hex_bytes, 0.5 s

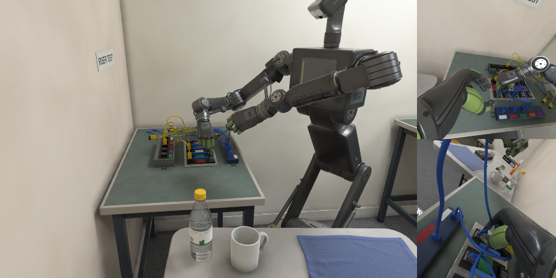R 7 500 1167, 9 99 -5, 13 -6 -99, 0, tips 16 40 123, 16 57 125, 6 45 63, -10 43 56, -22 42 51. L 109 341 1057, -17 66 73, 96 -6 28, 29, tips 14 -25 124, 24 -68 125, 6 -69 126, -10 -41 66, -22 -39 60. Base. Camera 553, 0 35 94, 100 1 0

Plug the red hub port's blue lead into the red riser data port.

8017EB82F800800800FFF8008008008008008008008008008008008008008008007FD7FC800800800800B3B800800800800800800800800800800800800800800800800800800
